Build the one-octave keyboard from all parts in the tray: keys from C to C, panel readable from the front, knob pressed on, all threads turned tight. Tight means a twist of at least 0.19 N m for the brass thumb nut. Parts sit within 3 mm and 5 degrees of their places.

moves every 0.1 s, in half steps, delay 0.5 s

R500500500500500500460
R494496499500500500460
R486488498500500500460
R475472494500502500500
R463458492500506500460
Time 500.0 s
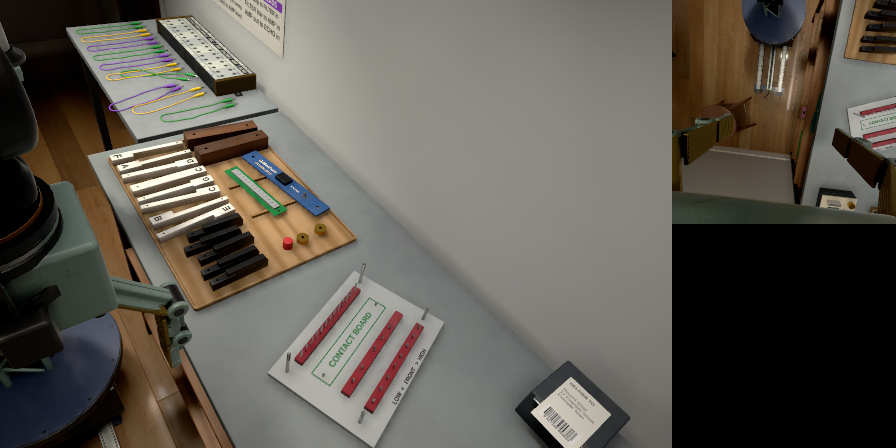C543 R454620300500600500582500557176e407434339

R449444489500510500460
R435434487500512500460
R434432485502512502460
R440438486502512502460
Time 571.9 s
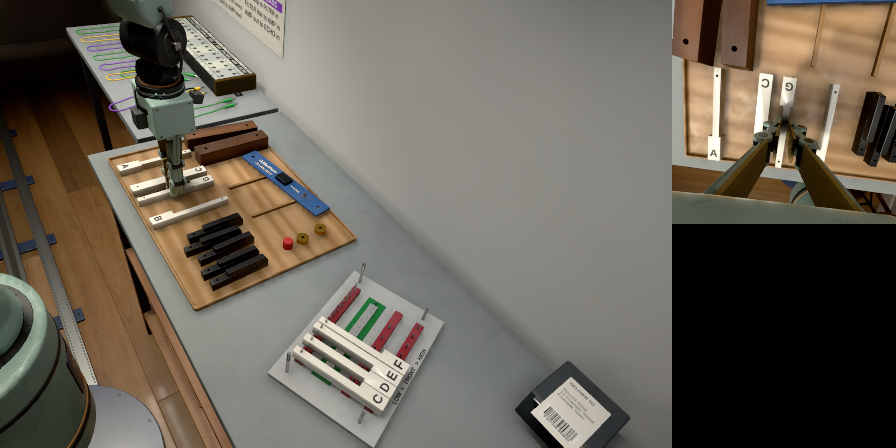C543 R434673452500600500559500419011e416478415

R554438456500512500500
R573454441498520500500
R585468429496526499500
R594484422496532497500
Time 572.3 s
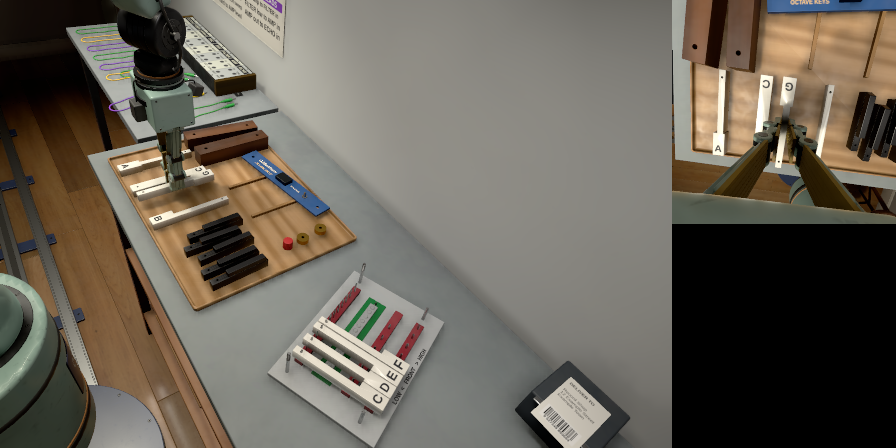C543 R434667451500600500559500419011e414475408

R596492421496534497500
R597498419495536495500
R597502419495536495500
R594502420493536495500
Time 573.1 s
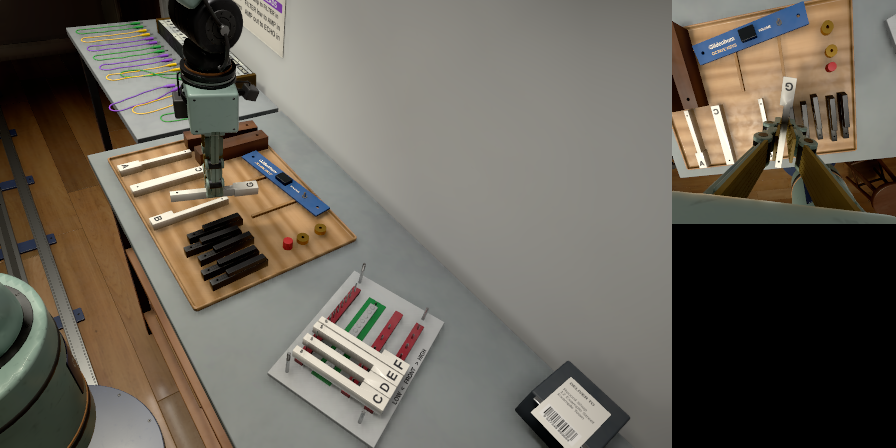C543 R464651426497600503530503405011e422466380

R597502419495536495500
R594502420494536497500
R594502420494536497500
R595504419494536497500
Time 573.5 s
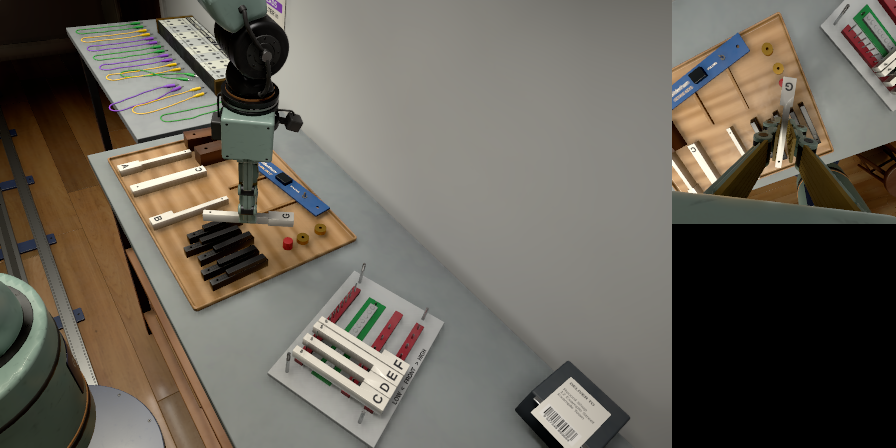C543 R484651410498600502504502400011e431468373

R595502419495534495500
R596506421495530495500
R594508422494526497500
R589516426494520497500
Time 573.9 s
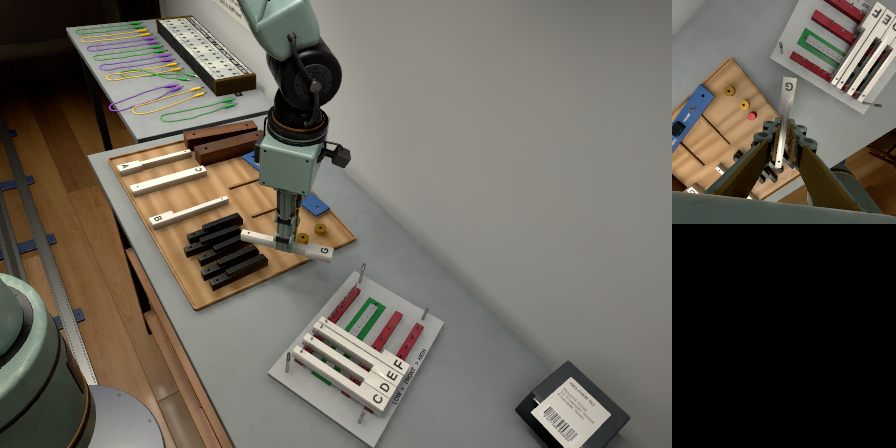C543 R504651393498600503478502402011e442470366

R578522434497512495500
R559530449497506495500
R542536465
R523536482
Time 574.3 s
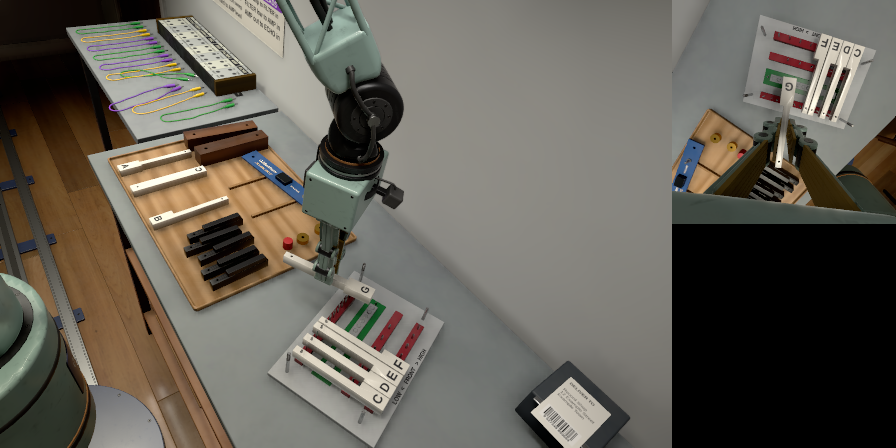C543 R523651377499600502455501411011e453474358

R507528493
hold
R500504500
hold
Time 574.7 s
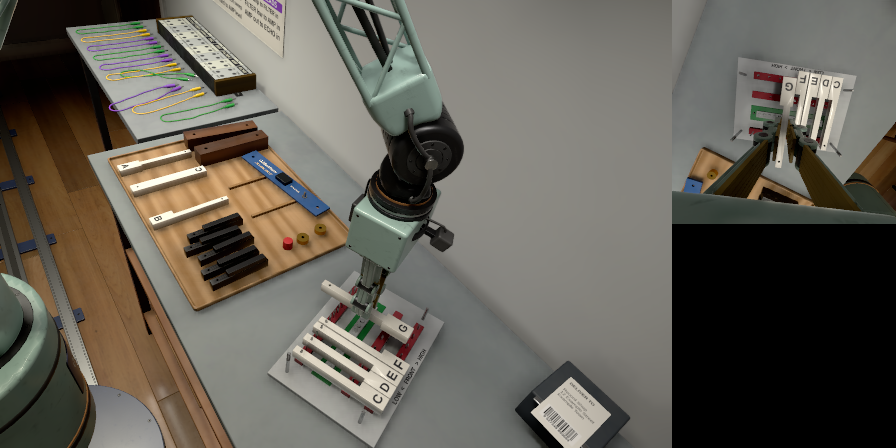C543 R539655363498600502446501416011e466480352

hold
R500502500500502500500
R500504500
R500508500
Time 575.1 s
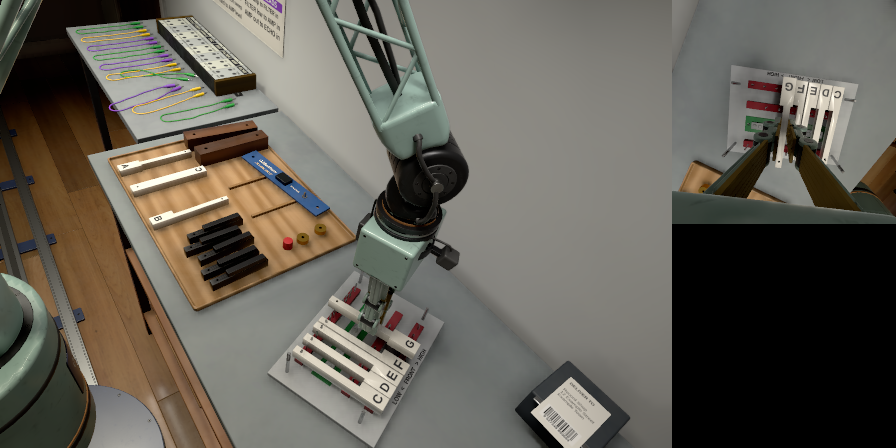C543 R542661361500600500446500416011e470483352

R500508500
R500510500
R500510500
R500510500
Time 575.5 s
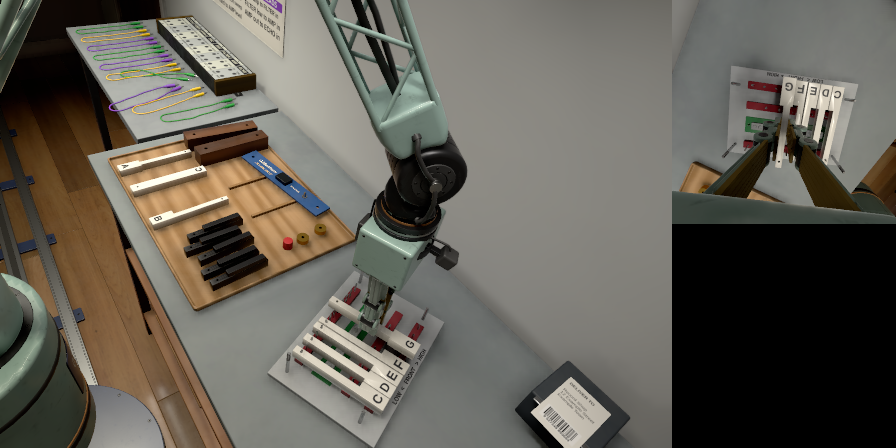C543 R542661361500600500445500416011e470483352

R500510500
R500510500
R500510500
R500508500
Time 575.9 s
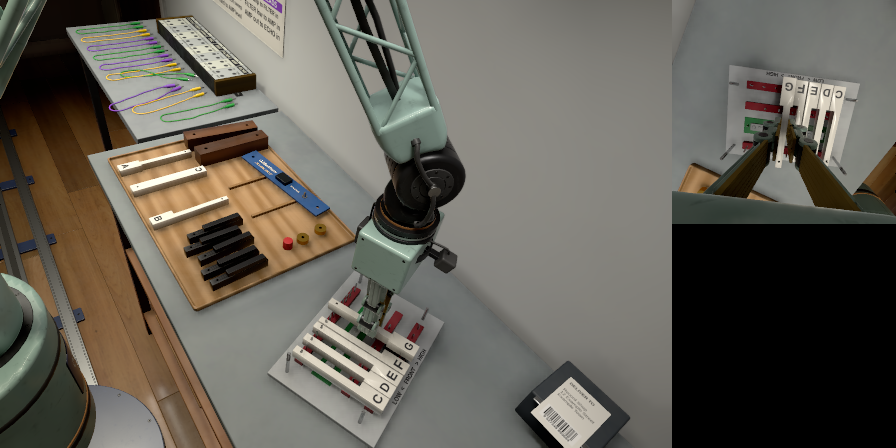C543 R542663361500600500445500416011e472484352

R500510500
R500510500
R500510500
R500508500
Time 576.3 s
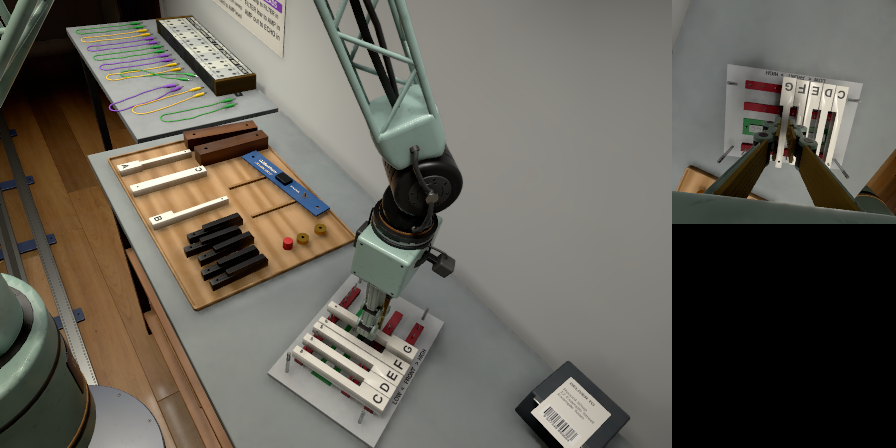C543 R542665361500600500445500416011e473485352

R500510500
R500508500
hold
hold
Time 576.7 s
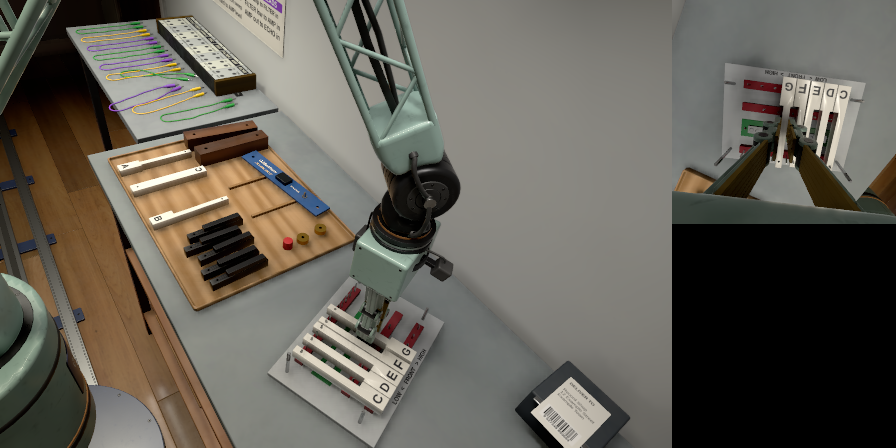C543 R542667361500600500445500416011e475486353

hold
hold
R500500500
hold
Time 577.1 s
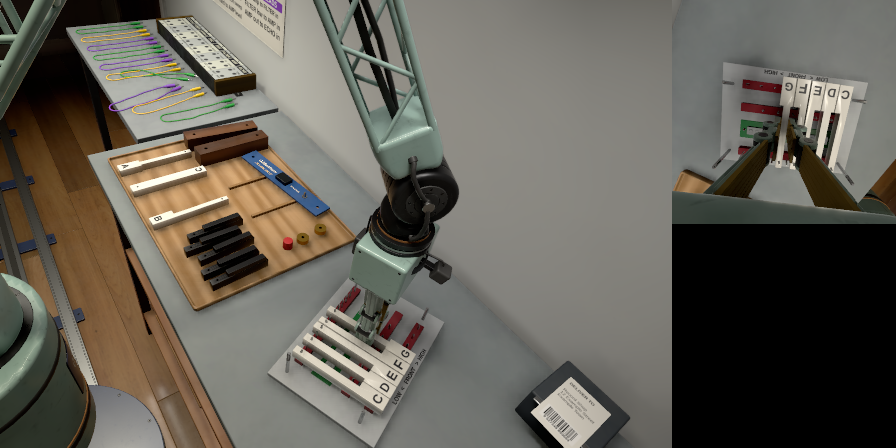C543 R542669361500600500445500416011e476487353

hold
hold
R500500500500500500510
R500500500500500500504
R500500500
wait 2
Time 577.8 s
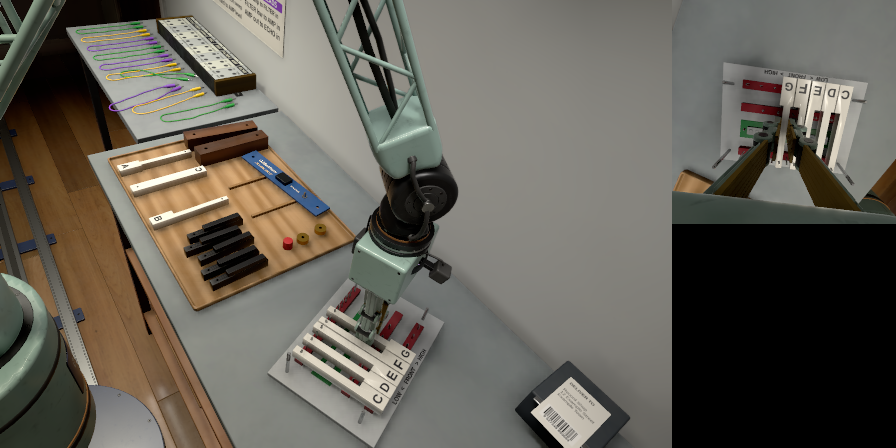C543 R542669361500600500445500416011e476487353

hold
hold
hold
R500486500
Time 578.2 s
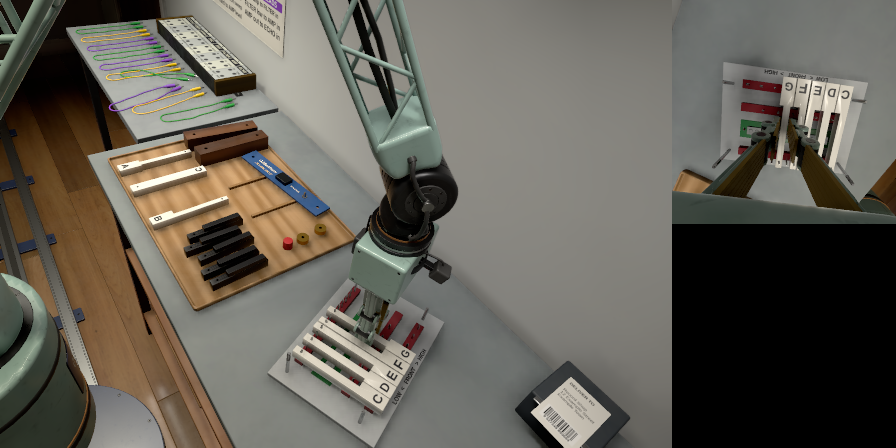C543 R542669361500600500445500416016e476487353

R498472502
R481458515
R464456535500498500500
R437462558500494502500
R418474576500488502500
R409486586500482502500
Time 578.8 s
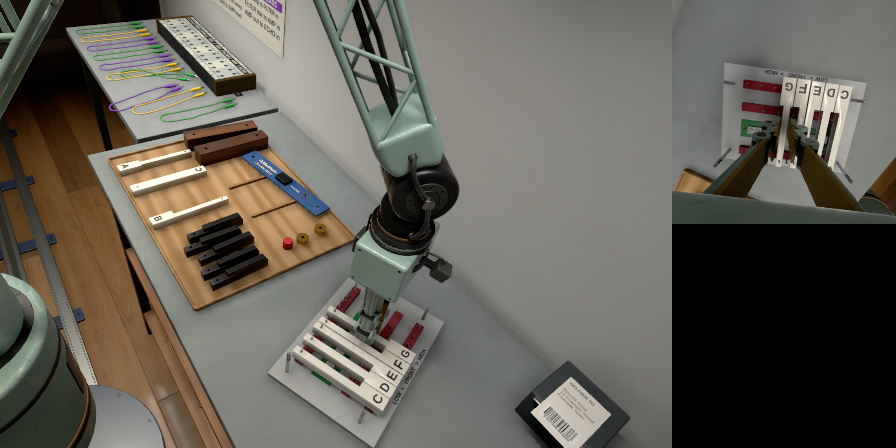C543 R542667361500600500445500416015e475486353

R404492587502476502505
R407498586502472502500
R405500585501470504500
R404502587503468505500
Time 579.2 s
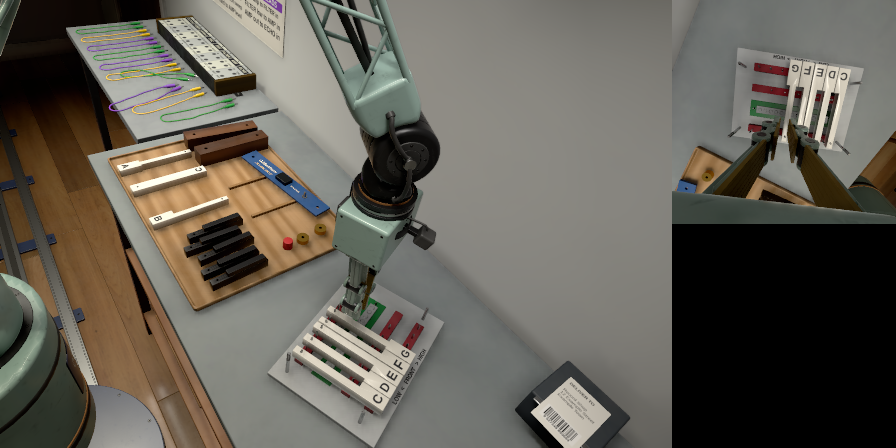C543 R532659370501600500448500415015e465480356

R404502587503468505500
R404500587503468505500
R406500588503468505500
R405502585505466505500
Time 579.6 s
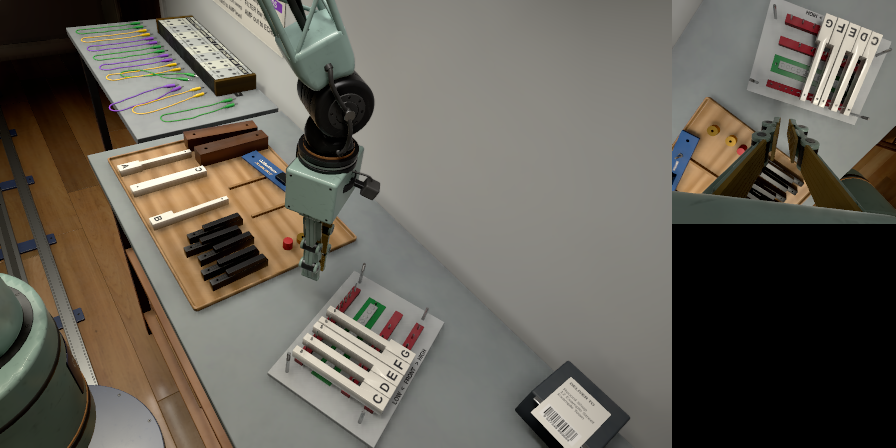C543 R513657388502600498464499407019e452474365

R402502587505466505500
R402502587505468505500
R406500590503468507500
R404500587503468507500
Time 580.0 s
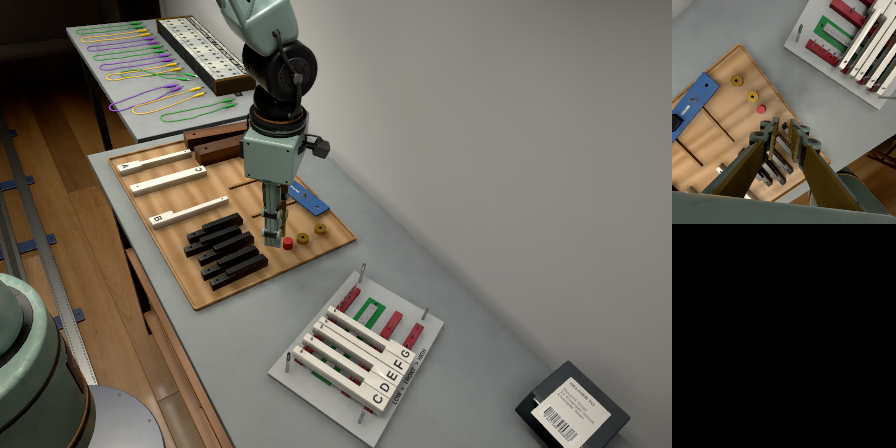C543 R493657407502600498486498401020e441471375

R404502587505468507500
R404502587505468505500
R406500588505468505500
R404500589503468507500
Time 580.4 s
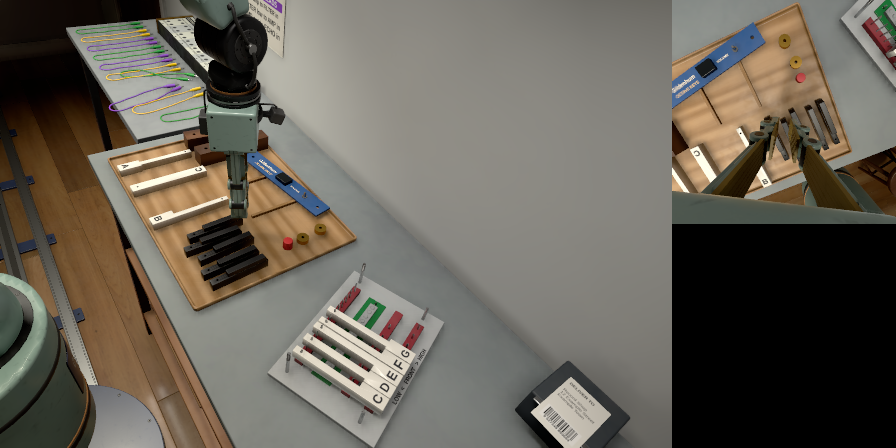C543 R473657425502600498510498401020e430470385

R404502587503468507500
R404506587503472507500
R404506587505476507500
R411512582505484507500
